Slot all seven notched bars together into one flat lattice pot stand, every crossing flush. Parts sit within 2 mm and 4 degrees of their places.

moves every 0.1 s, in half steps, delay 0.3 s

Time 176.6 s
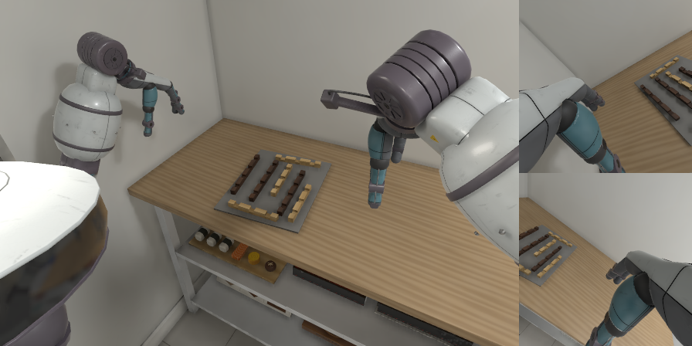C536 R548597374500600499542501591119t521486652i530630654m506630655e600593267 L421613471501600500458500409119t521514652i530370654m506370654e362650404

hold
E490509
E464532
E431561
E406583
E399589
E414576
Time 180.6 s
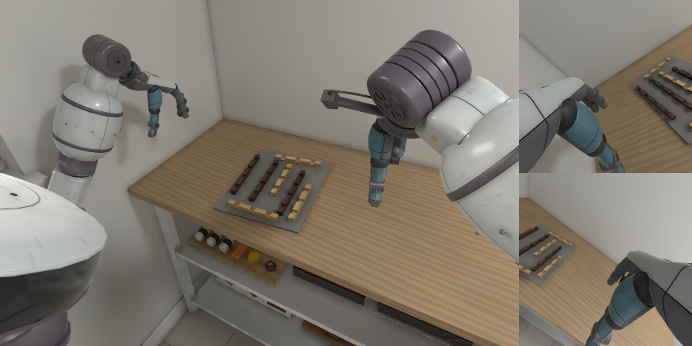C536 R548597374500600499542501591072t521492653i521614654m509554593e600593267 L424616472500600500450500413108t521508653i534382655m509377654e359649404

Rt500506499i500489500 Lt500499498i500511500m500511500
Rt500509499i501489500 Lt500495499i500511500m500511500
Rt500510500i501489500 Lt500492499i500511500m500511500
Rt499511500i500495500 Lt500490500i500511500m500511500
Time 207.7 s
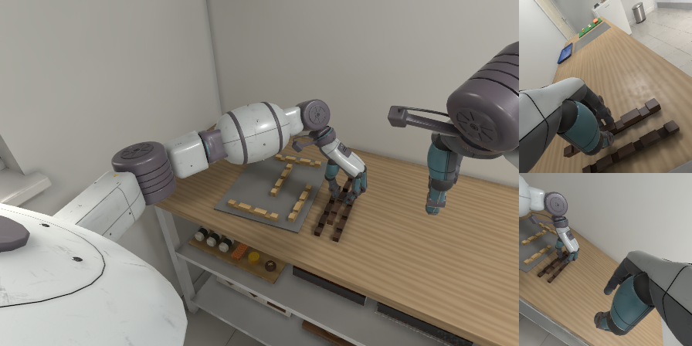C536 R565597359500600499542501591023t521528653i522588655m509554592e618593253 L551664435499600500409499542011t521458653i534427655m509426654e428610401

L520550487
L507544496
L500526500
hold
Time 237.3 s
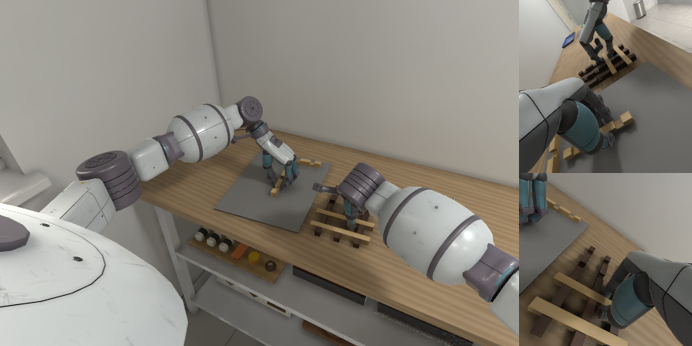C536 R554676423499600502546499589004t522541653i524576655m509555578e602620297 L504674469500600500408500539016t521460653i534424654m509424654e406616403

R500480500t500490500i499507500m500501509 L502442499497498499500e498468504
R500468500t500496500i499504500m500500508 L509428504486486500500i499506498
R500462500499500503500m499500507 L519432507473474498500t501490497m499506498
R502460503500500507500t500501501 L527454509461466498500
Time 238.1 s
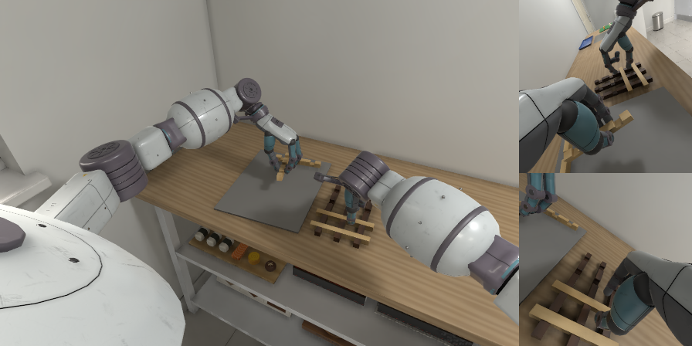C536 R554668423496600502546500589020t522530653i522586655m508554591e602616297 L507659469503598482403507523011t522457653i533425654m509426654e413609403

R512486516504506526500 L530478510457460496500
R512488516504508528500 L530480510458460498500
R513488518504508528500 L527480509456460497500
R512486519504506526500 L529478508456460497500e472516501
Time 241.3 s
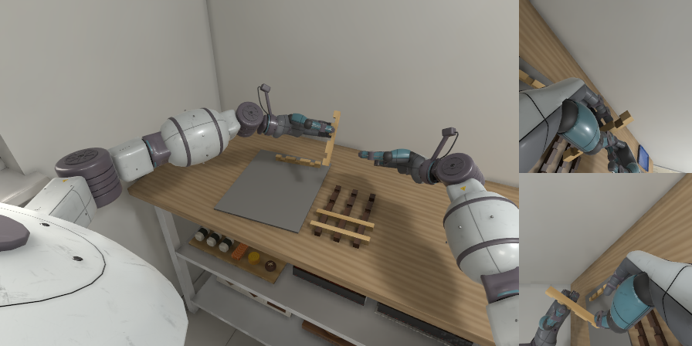C536 R566642454407503537532556576020t522530654i522586655m508554593e592643300 L542631474592500461468443425011t521457653i534425654m508426654e395613403

R468500513
R472500512
R476500510
R481500507
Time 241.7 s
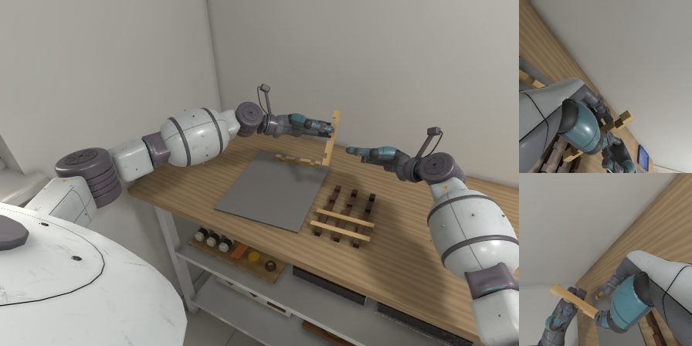C536 R557641458408499538531557576020t522530654i522586655m508554593e589645303 L542631474592500461468443425011t521457653i534425654m508426654e395613403

R484500505
R490500504
hold
hold
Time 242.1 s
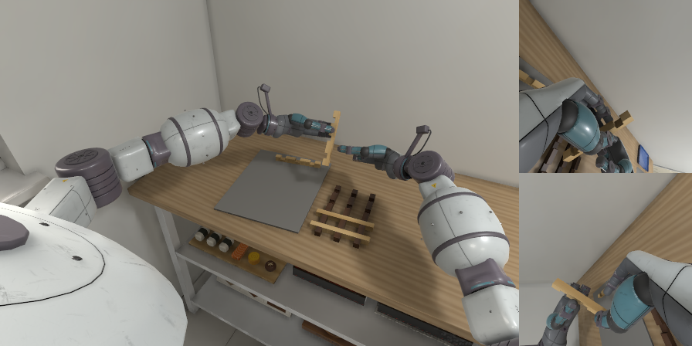C536 R552641460408499538531557576020t522530654i522586655m508554593e588645305 L542631474592500461468443425011t521457653i534425654m508426654e395613403

hold
R486500504497504502500t499504500i500497500
R471500511494506501500t500508500i501493500
R464498513496506500500t500511500i501490500
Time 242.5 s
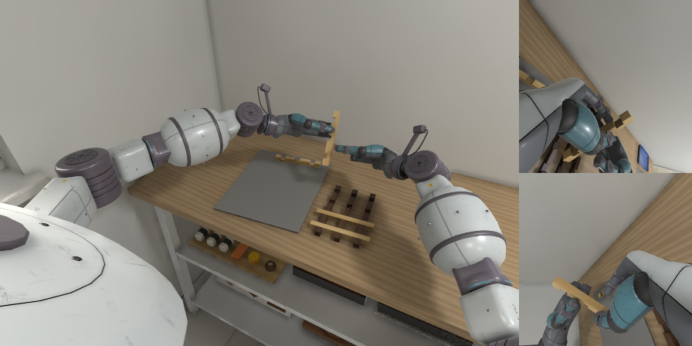C536 R551641461408499538531557576020t522530654i522586655m508554593e587645306 L542631474592500461468443425011t521457653i534425654m508426654e395613403

R468498513t500512500i501489500
R482500509t500501499i500499499
Rt500506498i501494498m500500498
Rt501509497i502491497m500499496
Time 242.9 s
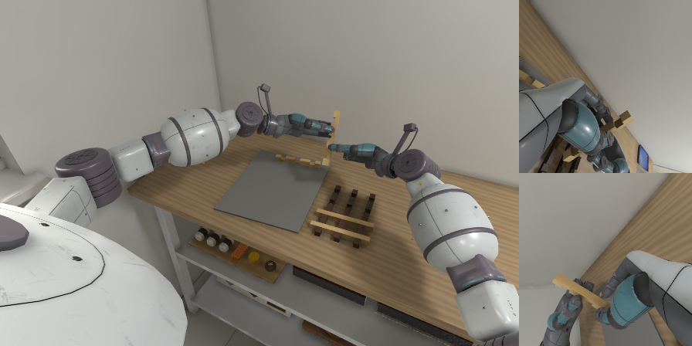C536 R545641463409499542533560573007t522539654i523579655m508554593e587644306 L542631474592500460468443425011t521457653i534425654m508426654e395613403

Rt501513496i502488497
Rm500500496
Rm500500496
Rm500500496
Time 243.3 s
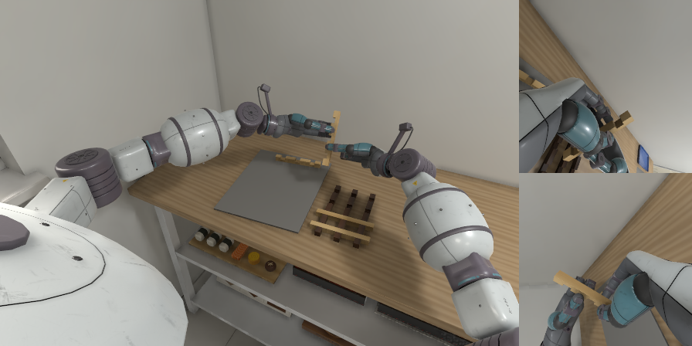C536 R544641464409499542533560573001t522542653i524574654m508554590e586644307 L542631474592500460468443425011t521457653i534425654m508426654e395613403

Rm500500496
Rm500500496
hold
Rt501510497m500500496 Lt500493498m500505498
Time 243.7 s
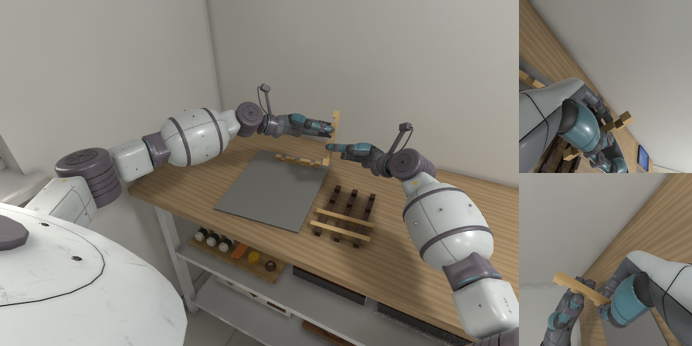C536 R544641464409499542533560573001t522543652i524574654m508554586e586644307 L542631474592500461468443424011t521457653i534425654m508426654e395613403

R500502500 L500502500t500498499i500501499m500502499
R500506500 L500504500t500501500i500499500m500499500
R500506500m500502498 L500506500
R503506498 L497506502i500498500m500499500
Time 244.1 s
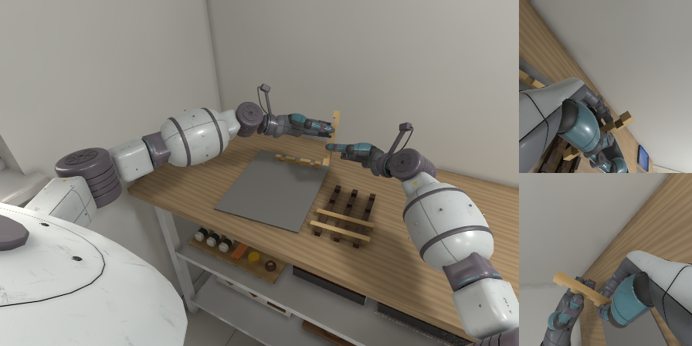C536 R544641464409499542533560573001t521543652i524574654m509554581e586644307 L542631474592500461468443424012t521458653i534425654m509426654e395613403

R524506485497498492500 L475504513502502503500t500501500m500499500
R543506471497494483500 L455506526506504510500t500503500i500497500m500497500
R540506466496490467500 L458510531519508523500t500506500i500494501m500493500
R523510469494486452500 L479516527528512534500m500494500e523450507
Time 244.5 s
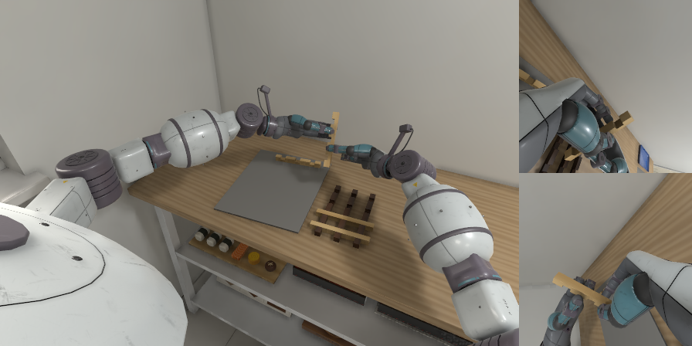C536 R546643463409501541534560573002t521543652i524574654m509556579e587644306 L540633475592501460468443425015t521460653i534424654m509424655e394614403

R514510473494484445500 L493520526533514541500i500497500e540438508
R513514471493484443500e527438498 L493522526534514543500t500502500i500499500e541440505
R510514470491484444500e522440498 L494522525535514542500e544444503
R510512470492484446500e517444501 L493522523535514542500
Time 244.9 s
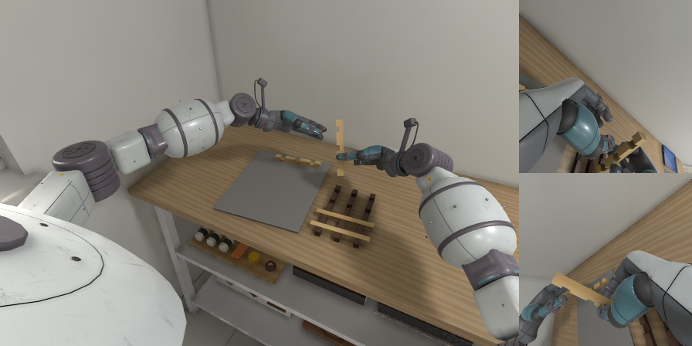C536 R552646456411531533544550574001t521543652i524574654m509556579e593635304 L534637481585528456473450417027t521465653i534418655m509418654e398606404

R506514472492482446500 L495522522534514543500
R508516471493482443500 L496522524534512543500
R506514472493484443500 L496524524535512542500
R506516472492484446500 L497524521536514543500
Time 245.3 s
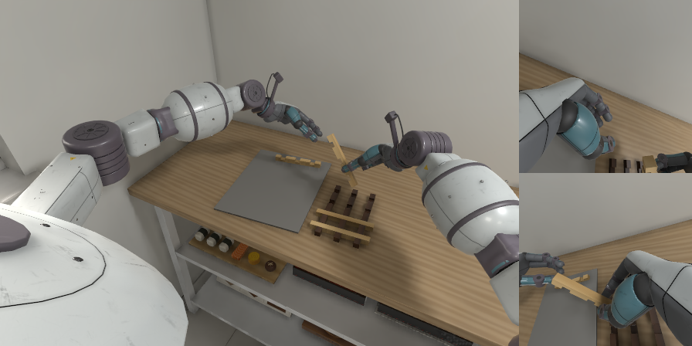C536 R554650450424561522552536578001t521543652i524574654m509556579e597626303 L532643485569558458476463410028t521466653i534418655m509418655e405597404

R504516472492484446500 L498524520534514543500
R503518470494484445500t503510498 L498526520534514543500e555466490
R503518470494484445500 L498530520535514542500
R504524472492484449500 L500528519535514542500
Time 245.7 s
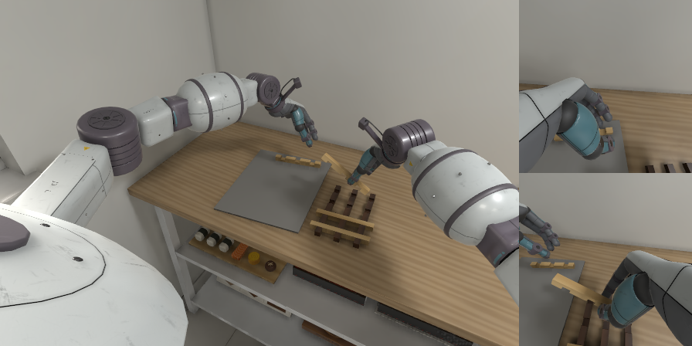C536 R557655443453588511553518583001t521543652i524574654m509556579e599617303 L530649491543585470476479405028t521466653i534418655m509418655e415590403

R501534478492488458500 L501530516531512539500
R500548486495492470500 L500536514527510533500
R500550493498496485500 L501544509518506522500
R502540499 L501546502e514510496
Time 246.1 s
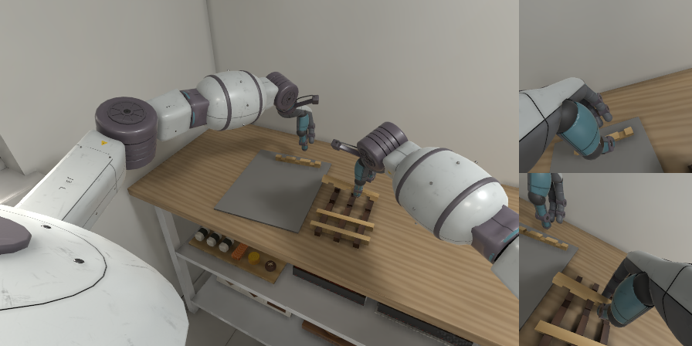C536 R560660437489599503547502588002t522543653i524574654m509556579e599611304 L528656496513599489470494405028t521466653i534418655m509418655e426585401

R500520500 L500530500
hold
R499500498 L501500497500502500500
hold
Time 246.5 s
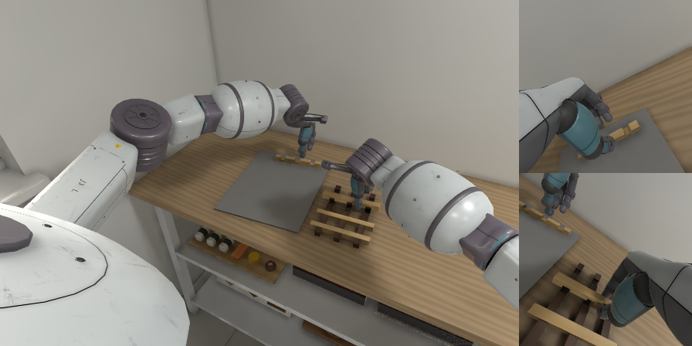C536 R560669435499600502545499589002t522543653i524574654m509556579e599612305 L528665498500600499467500406028t521466653i534418655m509418655e432585400

hold
hold
hold
R498504501497500499500
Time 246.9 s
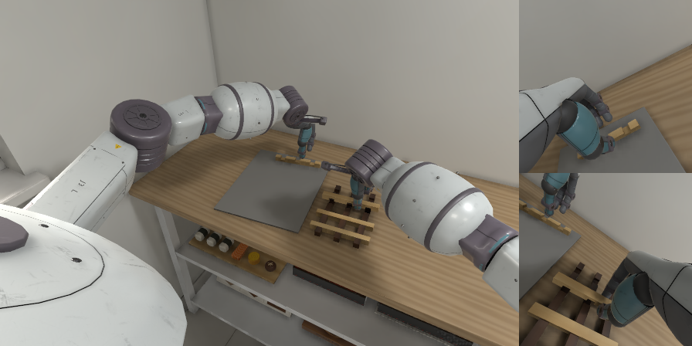C536 R560669435499600502545499589002t522543653i524574654m509556579e598613305 L528665497500600500466500406028t521466653i534418655m509418655e432586400

R497508502494500501500
R497512502
R500512500
R500512500
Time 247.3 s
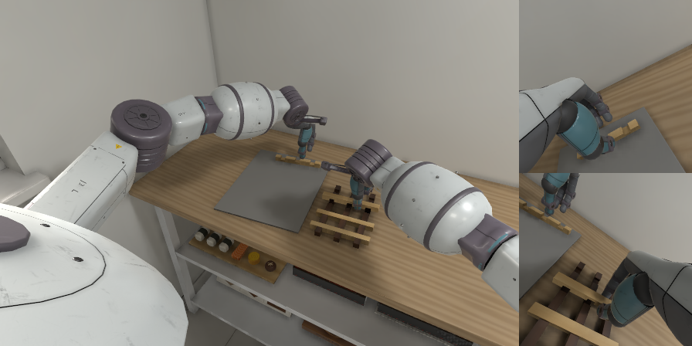C536 R560670435498600500545501589002t522543653i524574654m509556579e598613306 L528665497500600500466500406028t521466653i534418655m509418655e432586400

R500508500
R500504500
hold
hold
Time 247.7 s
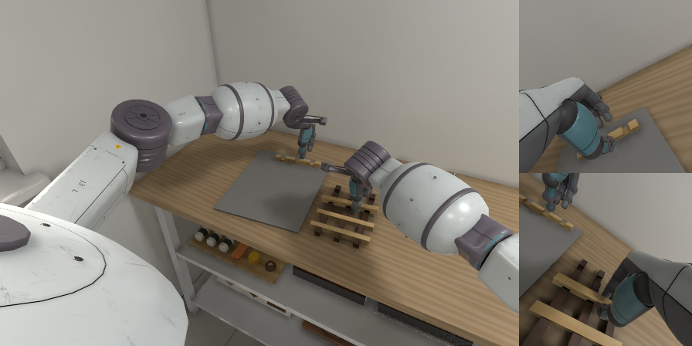C536 R560672435498600499545502589002t522543653i524574654m509556579e597613306 L528665497500600500466500406028t521466653i534418655m509418655e432586400

R500502500499500498500 L504524502500502500500
R502504499498500497500 L507546503501504502500
R501506502 L506552501501504502500
L504538502502502499500
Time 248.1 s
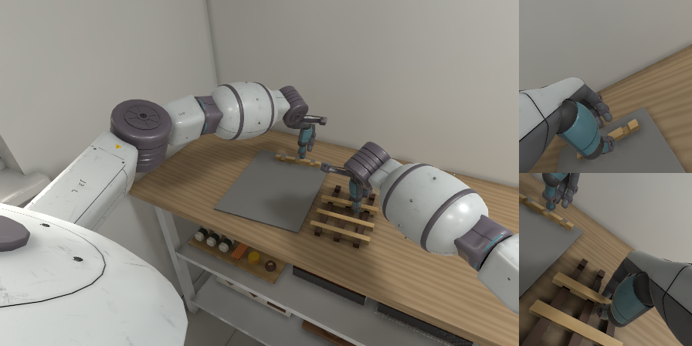C536 R560673435498600499545502589002t522543653i524574654m509556579e597614306 L528665498500600500466500406028t521466653i534418655m509418655e432586400

R498502501 L498520501
R496502498
R498502497
R501502497
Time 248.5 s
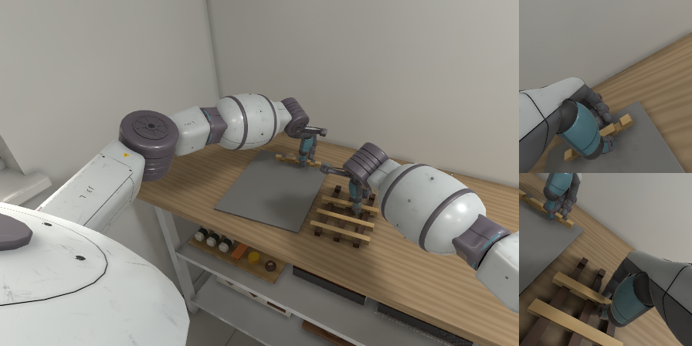C536 R560674435499600498545502589002t522543653i524574654m509556579e597614307 L529675498500600500464500407028t521466653i534418655m509418655e434592400

R503502498
R503502501
R501504502
R498506501501500502500 L500500500
